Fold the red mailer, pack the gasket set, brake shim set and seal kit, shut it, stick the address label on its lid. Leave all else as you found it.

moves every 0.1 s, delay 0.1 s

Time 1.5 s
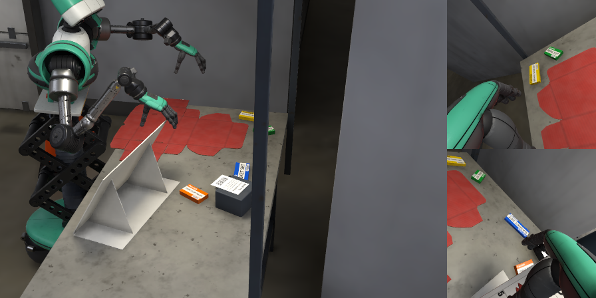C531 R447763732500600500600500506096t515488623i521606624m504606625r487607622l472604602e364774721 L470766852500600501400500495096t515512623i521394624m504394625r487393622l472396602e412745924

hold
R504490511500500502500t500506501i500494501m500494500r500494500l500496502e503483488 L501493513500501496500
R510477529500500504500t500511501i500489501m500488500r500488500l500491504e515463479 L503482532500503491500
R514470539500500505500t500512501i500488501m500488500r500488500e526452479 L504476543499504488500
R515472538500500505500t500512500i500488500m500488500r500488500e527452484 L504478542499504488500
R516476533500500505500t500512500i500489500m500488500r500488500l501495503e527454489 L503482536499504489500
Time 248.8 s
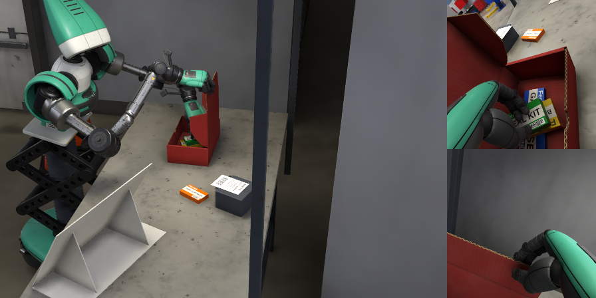C531 R492747765548583530588455484000t517540624i527553625m507551625r490542556l478542551e401773711 L475806784501600497458503591013t514468624i524439624m506442623r490457556l478458551e430785878

R502521498494500467500
R505531497494501470500t502534481i494479490
R507540497495501474500
R509546497496501480500 Lt501492498
R509546496497500485500
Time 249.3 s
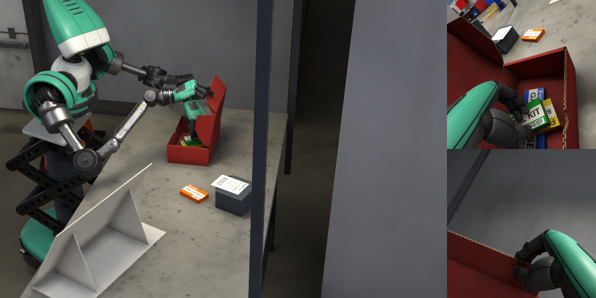C531 R492754766584549524552415490000t517544623i524555626m507554626r490543556l478542551e385793708 L475806784501600497458503591012t514468624i524439624m506442623r490457556l478458551e429785878

R509543496497500490500t503532481i495480490e477534521 Li499502500
R508541496498501494500t504534480i495482491e481527520
R507531496t505536479i496484492
Rt504535480i494482491
R507518497501500504500i492483492 Lt502491498i500503500
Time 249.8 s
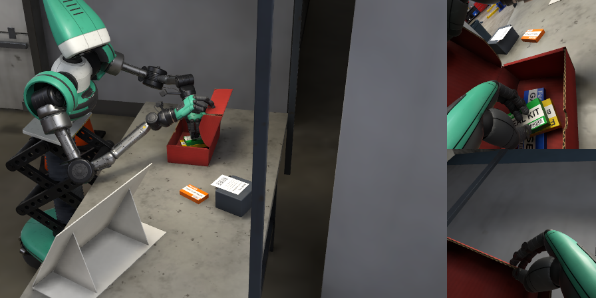C531 R493765765592533522535407494000t516541624i528553625m508558626r490543556l478542551e375808718 L475806784501600497458503591012t514468624i523439624m506442623r490457556l478458551e430786878

hold
Ri495481491
hold
R506510497501500508500t502518492i501489495m498487494
R503500497502500511500t500499500i499500500m500499500
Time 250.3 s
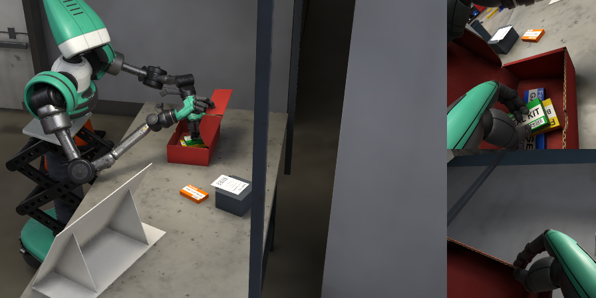C531 R493765765592532523534406494000t515541624i521555626m508558627r490543556l478542551e374809719 L475806784501600497458503591012t514468624i523439624m506442623r490457556l478458551e430786878

R498491498503500514500i499501500m500501500
R493485499503500515500t500499500i499502500m500502500
R489484500503500516500t500499500i499502500m500503500
R487485502502500516500t500497500i499502500m500503500
R486486503502500515500t500491501i500508500m500507500r500498503l501498502 Lt502492498i500502500
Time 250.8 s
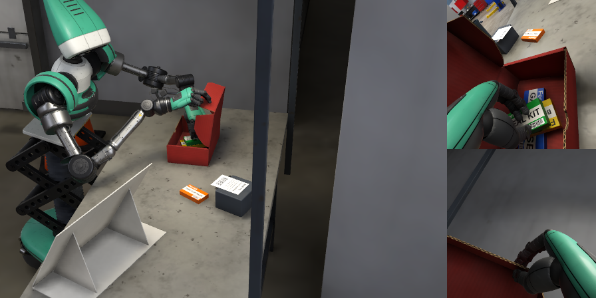C531 R488759766583550524553416490005t515539624i520558626m508561627r490543556l478542551e379799709 L475806784501600497458503591012t514468624i523439624m506442623r490457556l478458551e430786878

R485488503502500514500t500486500i501513500m500510499r500497504l501497503
R483489503503499513500t500482501i502515500m500513499r500498506l500498505e509481491
R480487503502499511500t500481500i502516500m499515499e508482492
R478486504502500510500i502512500l501500503e508485494 Lt502491498i500503500
R477485504501500509500i502507500r500500502l501500502 Lt502490497
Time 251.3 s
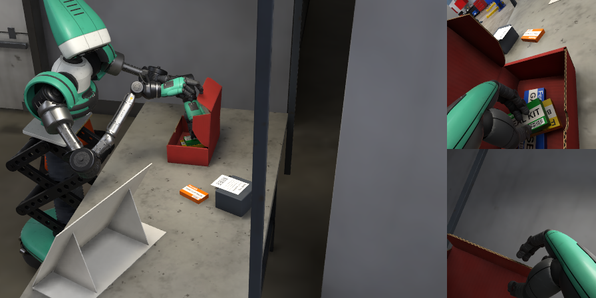C531 R477752768571565526570429488046t515517625i522577626m507578626r490540562l478539556e383789703 L475806784501600497458503591013t514468624i523439624m506442623r490457556l478458551e430786878

R483489503501500507500r500500502 Lm500501500
R493495501r500500502l500500502
Rr500500502 Lt502489497
Lt502488497i499503500
hold
hold
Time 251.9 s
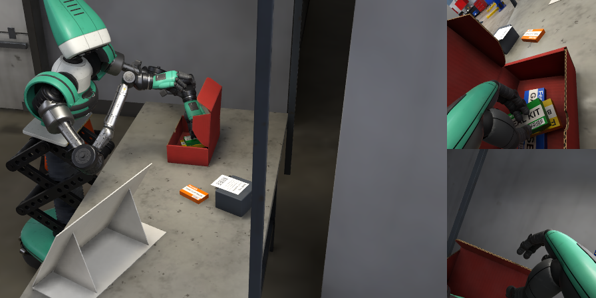C531 R470748769566570527575435487054t515512624i523581626m507582625r490540566l479539559e386785703 L475806784501600497458503591012t514468624i523439624m506443623r490457556l478458551e430786878

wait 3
R504502500
hold
Lt502489498
hold
R507501499499501501500 L500519502t502490498i500502500m500499500
R522493504494505506500 L499499502t502499499i500495501m500492501r500501502l500501501
R538484510489509512500 L496476504t501515501i501482502m500478503r500501504l501502505
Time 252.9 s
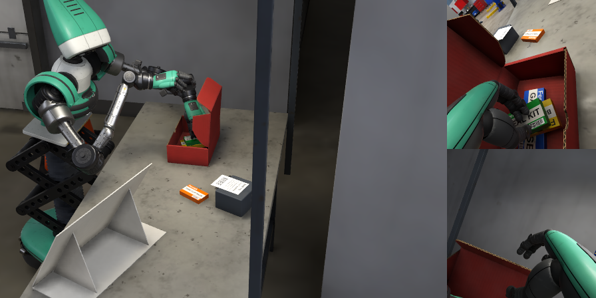C531 R471747769566570526575435487054t515512624i523581626m507582625r490540566l479539559e387785703 L475806784501600497458503591012t514468624i523439624m506443623r490457556l478458551e430786878

R546477515486511515500 L490458511499499503500t501528500i501480501m500475502r500503507
R544477517485511515500 L483452523496498505500t500526500i500478499m500477500r500502507l500501507
R541486518487509516500 L475466537494496509500i500487499r500501505e490493534
R540500520491507518500 L473481548493494512500t500506500r500500502l500501502
R537518522496504520500 L485493557492493514500i500498500r500500502l501500501
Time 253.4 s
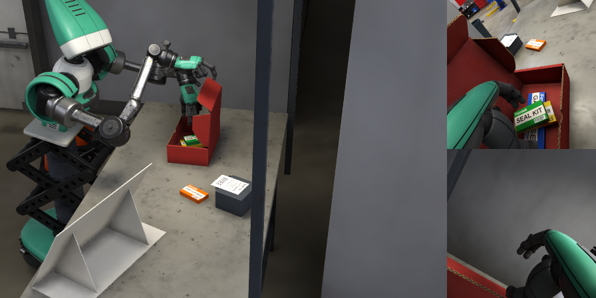C531 R491739774549587500586451485054t515512624i523581626m506582625r490540566l479539559e410763722 L469790792494600494456502590066t515494624i524413625m506413625r490460565l478461559e430781884

R531528522500501519500 L499498561491493514500r500500501
R519523514502500512500 L510500563491493514500
L516502561491494514500
L528506553490493515500
L540511541489492516500
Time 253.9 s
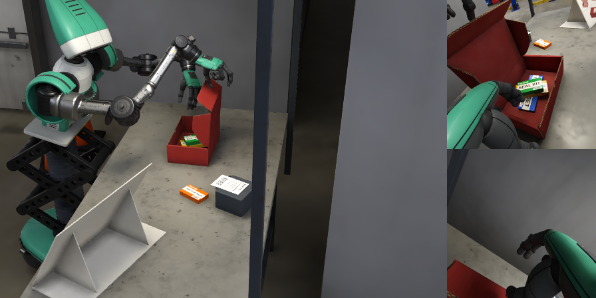C531 R503747782526597496595474483054t515512624i523581626m506582625r490540566l479539559e416754738 L467788821473594477444504583070t515496625i524411625m506411625r490460566l479461559e416781907

L551517521490492516500
L558521503491493514500
L560522492491493513500
L557523487492493512500
L541524480494494509500
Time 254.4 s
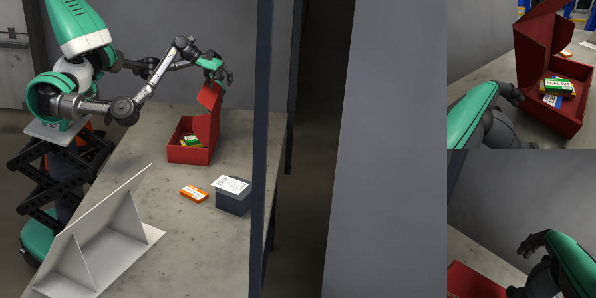C531 R503748782526596497595473483054t515512624i523581626m506582625r490540566l479539559e416755737 L492795830455578457433502574070t515496625i524411625m506411625r490460566l479461559e423783896

L524526471496496506500
L507527466
L496524465
L493515477
L497506490
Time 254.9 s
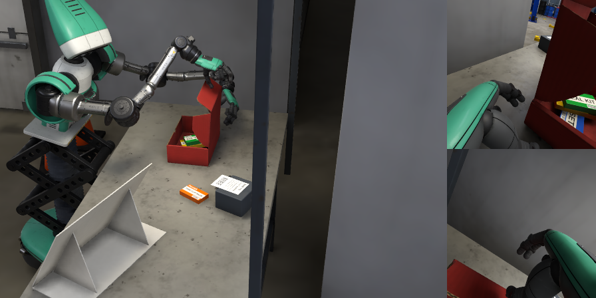C531 R503748782526596497595473483054t515512624i523581626m506582625r490540566l479539559e416755737 L502807816449570450429500571070t515496625i524411625m506411625r490460566l479461559e430783880

L500501499500499500500
hold
hold
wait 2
R498499501 L499499501
R497498501 L498498501
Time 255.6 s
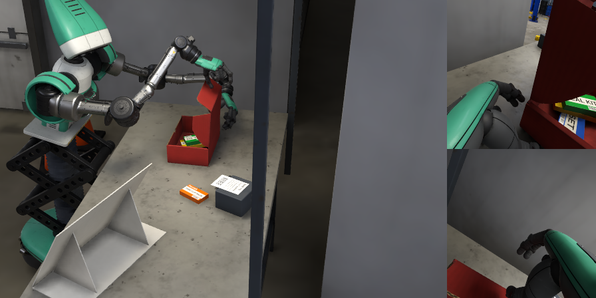C531 R503748782526596497595473483054t515512624i523581626m506582625r490540566l479539559e416755737 L501809813450570450429500570070t515496625i524411625m506411625r490460566l479461559e430785879

R497498500
L498499500
hold
R500500500
hold
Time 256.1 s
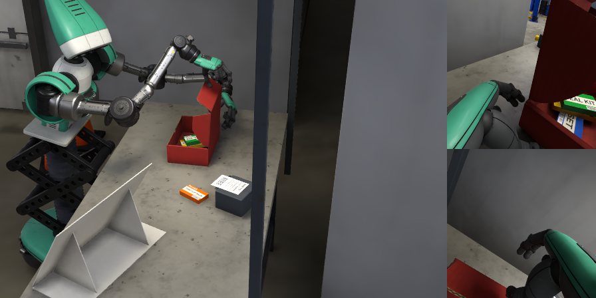C531 R502747782526596497595473483054t515512624i523581626m506582625r490540566l479539559e416755737 L501808814450570450429500570070t515496625i524411625m506411625r490460566l479461559e429785880

R498501501500500501500 L499500499
R492506502500500502500 L497501496
R486511503500500504500e498501491 L496502493
R483514503501500505500e497498486 L495503491
R482513502501500505500e496496485 L494503492
R481514503501500505500e496497486 L494502494
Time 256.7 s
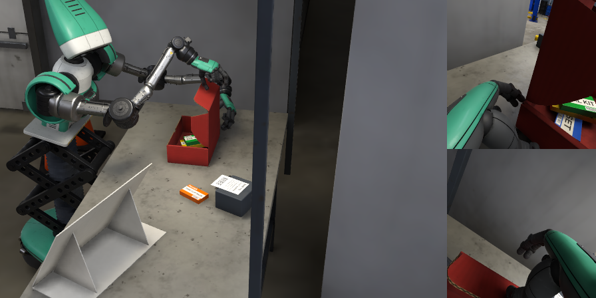C531 R497751783522597497596478483054t515513624i523581626m506582625r490540566l479539559e415755734 L500809811450570450429500570070t515496625i524411625m506411625r490460566l479461559e429786880

R481514503501500506500e496496487 L494500497
R483516503501500507500e497496489 L494501498
R486517503501500507500t500499500e497496490 L495500498
R487520503501500507500e497498491
R487521503501500506500t500498500e497504492
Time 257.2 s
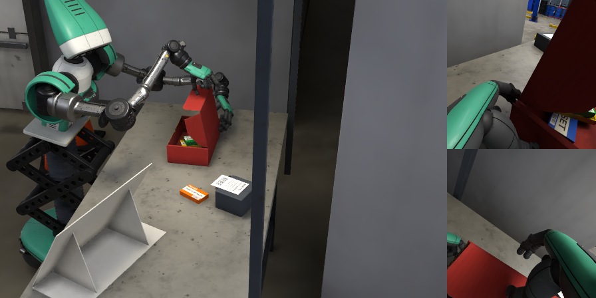C531 R488759784512599499598488482053t515513624i523581626m506582625r490540566l479539559e413753728 L497810809450570449429500570070t515496625i524410625m506411625r490460566l479461559e427788881

R484522503 Le501497503
R482525503
R481526503 Li500502500
R481528503500500499500
R481530503499500497500t501502501
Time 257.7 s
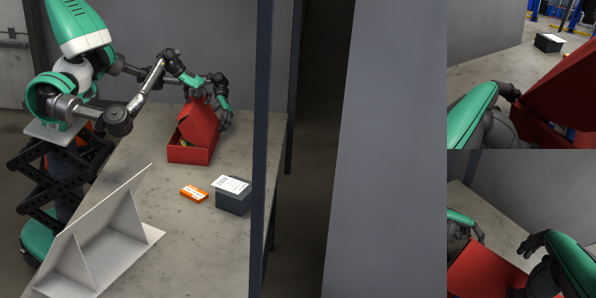C531 R479770786507600500598494482056t515510624i523581626m506582625r490540566l479539559e411758724 L496809809450570449429500570071t515496625i524409625m506411625r490460566l479461559e427787882

R483531503499500493500
R484532503498500488500t501506501 Li501503501
R486529502497500486500t501508500
R491518501498500490500t501510500
Rt502510500
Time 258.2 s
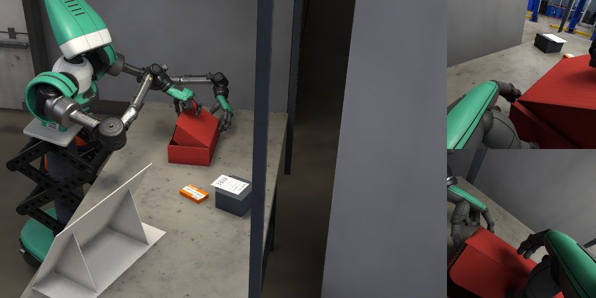C531 R470784788520598498597480483059t514507625i523581626m506582625r490540566l479539559e406768717 L497809809450570449429500570071t515496625i524409625m506411625r490460566l479461559e427787882

Rt501510500 Li500504500
Rt502510499
Li501505500
Rt502508499
hold
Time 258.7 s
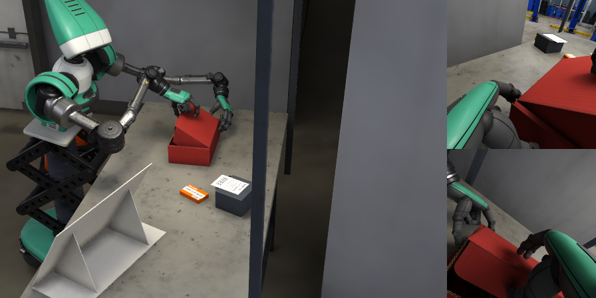C531 R469786788523597497596477483054t515513624i523581626m506582625r490540566l479539559e406769716 L497809809450570449428500570071t515496625i523410625m506411625r490460566l479461559e427787882

R500505500499500495500
R496513501498501488500e494506493
R492517502498501487500t502505500
R490514502498500491500
R490510502500500500500 Li500505501
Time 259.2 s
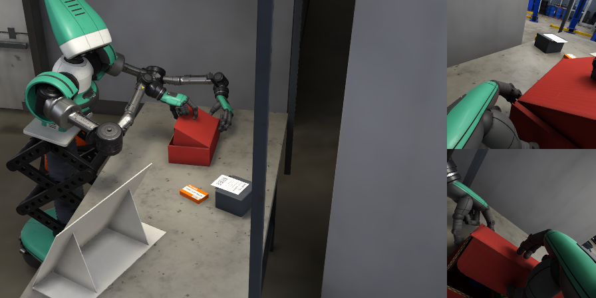C531 R468790788533594495593466483052t515514624i523581626m506582625r490540566l479539559e404771715 L497809809450570449428500570070t515496625i524410625m506411625r490460566l479461559e427787882

R492507502502500510500t501504501m500499500
R493506502503500516500t501504501 Li500504500
R494506502503500518500t500506500i500500499m500498500
R494509501503500514500t500509499i500498499m500495499r500500499l500500499 Li501501500
R496512501502500510500i500498500r500500497l500501498
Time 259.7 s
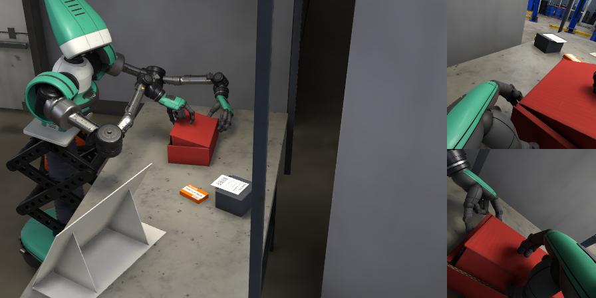C531 R463794789518598498597481483054t516515625i523583626m507586626r490540566l479539559e404773716 L496809809450570449429500570068t515496625i524414626m506411625r490460566l479461559e427788882

R496516501501500506500t500508499i500496500m500493499l501500497 Li500499500
R496518501501500505500t500508499i500496500m500492500r500500497l501501497e498504499 Li500498500
R497514500501500504500t500505499m500494500r500500497
Rt500496500m500498500l500500498 Li500498500
Rt500500501m500498500r500501498l500501498
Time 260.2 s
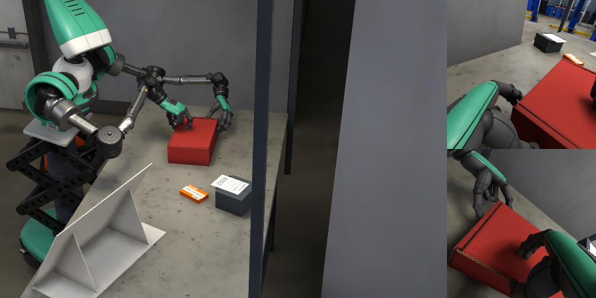C531 R461800790507600500598493482041t515523623i523578625m507580625r490540562l479540556e404774716 L496809809450570449429500570069t515496625i524412626m506411625r490460566l479461559e427787882

Rt500499500l500501499 L501501500
Rt500501500i500501500r500501500l500500501
R500501499t500504499i500499500m500497500r500500502 L501499501t500498500i500502500m500503500
R498481496t500506499l500499502 L505493507500498500500t500492500i500508500m500509500
R498463488499502499500i500498500 L509485513500496500500t500489500i500511500m500512500
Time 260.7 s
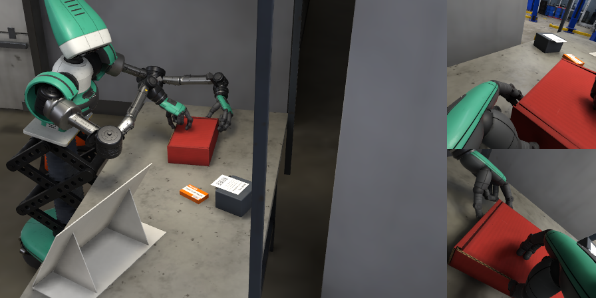C531 R460799789506600500598494482041t515522624i524578625m507578624r490541561l478540555e404775716 L496809810450570449429500570067t515495625i524413626m506413625r490460566l479461559e427788882

R504462471498504495500t500505500i500497500m499497500r500500501 L508475517t500489500i500511500m500512500
R511477454497506493500t500504500i500497500m499497500 L503469519501499499500t500490500i500505500m500505500
R513490456498506494500t500498501m500498501r500499504l501499503 L500473515502500498500t500497500i500506500m500505500
R507496476i500496500m500497501 L499486507t500497500
R502500495m500496501 Lm500501500
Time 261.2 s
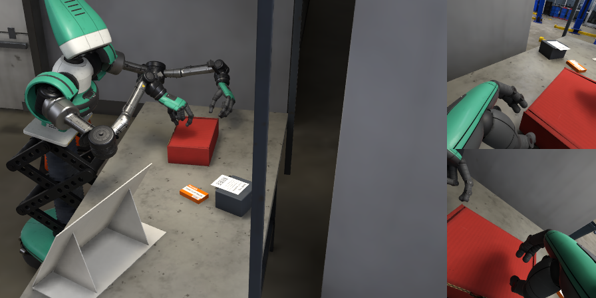C531 R464787773514599496596485475032t515527624i523574625m506574625r490540564l479539558e400770708 L499798817453572449426500568041t515482625i524426626m506426625r490460566l479461559e428783886

R500500501i500496500m500496500 Lt501487498i499507499m500506499r500500498l500500498
R500499499t501509499i500497500m500496499l500501500 L500499501t500499500i499500500m500501500r500499500l500501500
R503498487499502499500t500500501m500499500 L497491503502501498500t500501500r500500501l500500501
R509496470497505497500t500508498i500496499m500495498r500500499 L495481507504502495500i500497500r500500501l500500501
R514495455496507494500t499495501i500500501m500501501r499500500l500500501 L490475509508503491500
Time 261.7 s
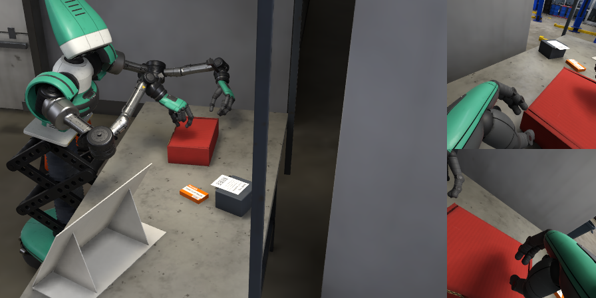C531 R465787770515599495595484474025t516528624i523569625m506569625r490540566l479539559e398770707 L499796818454574450427500568034t515478624i523428626m506429625r490460566l479461560e428783887

R516494447496507493500i500501501 L485476509511504487500m500499500
R517496443497507492500r500500501e474495475 L481478507513505485500
R517498442497508492500t500498500m500501500e474495476 L480479506514505485500
R517500442497508491500e474497479 L480480505514505486500
R516502442497508491500e475499483 L480481505513505486500
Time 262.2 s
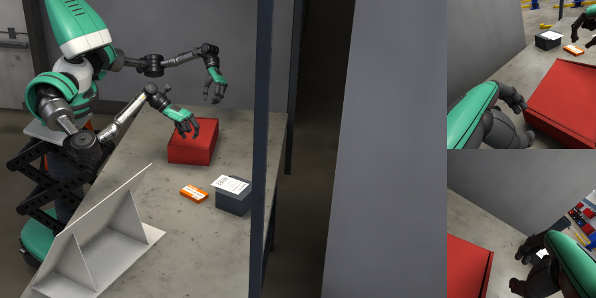C531 R474785742526596487588471463030t515525625i523569626m506570626r490540566l479539560e387768696 L491785823470591470432502574036t515479624i523428625m506428625r490460566l479461560e426778895

R516502442496508491500e476499485 L481480505513505486500
R516503442496508492500e479499488 L480480505513505485500
R516505443497508492500e481500490 L480481505514505485500
R515504444497507492500e484500492 L481481505513504486500
R510503461498505494500e489500495 L486487504509503491500
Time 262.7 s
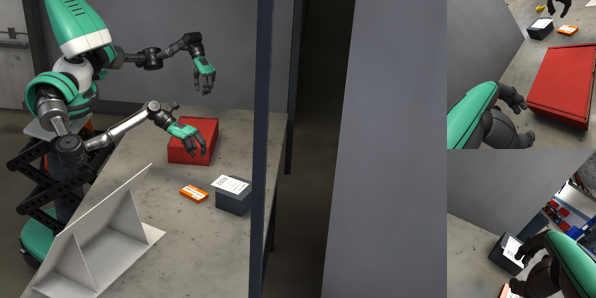C531 R483786713536590477578457454030t515525624i523569626m506570625r490540566l479539560e376767689 L483775827494600494439501579036t515479624i523428625m506428625r490460566l479461560e424772902

R504501483 L494494502504502496500
R501499498
R500500501499500499500
hold
hold
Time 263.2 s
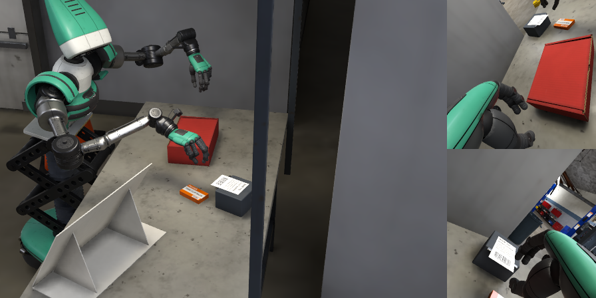C531 R485787705540588474574453452030t515525624i523569626m506570625r490540566l479539560e373767687 L480773828500600500441500581036t515479624i523428625m506428625r490460566l479461560e424770904

hold
R500499501
hold
R500499501
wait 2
R499497500 L499498500
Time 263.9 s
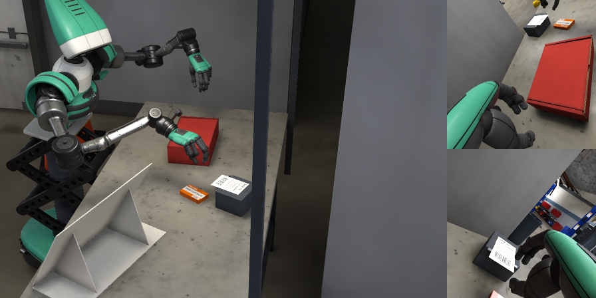C531 R485787705540588474574453452030t515525624i523569626m506570625r490540566l479539560e373767687 L480773828500600500441500581036t515479624i523428625m506428625r490460566l479461560e424770903

R499489500e500507506 L498490500500500499500e499496497
R499479500e499508512 L498480500e497488494
R498473500e498505516 L498471500e496480492
R497471500500501499500e499501518 L498470501e496478491
R499475500e499500518 L500474501e496478492
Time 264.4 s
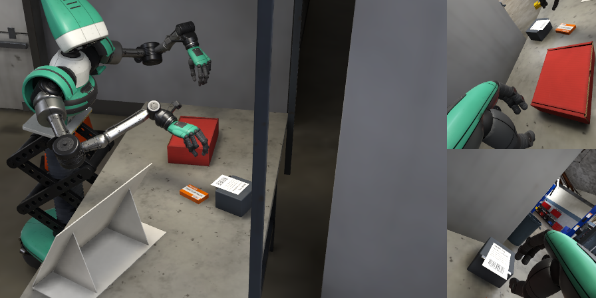C531 R484777706540588474574452453030t515525624i523569626m506570625r490540566l479539560e373769691 L480764828501600500441501581036t515479624i523428625m506428625r490460566l479461560e423765901

R501478499500500500500e500498519 L501477500e496479493
R501483499500500501500e500499520 L502482500e495481494
R500489500e499502522 L501488499e494484494
R500498500500500501500e499507521 L501496500500500501500e495492496
Re500508513
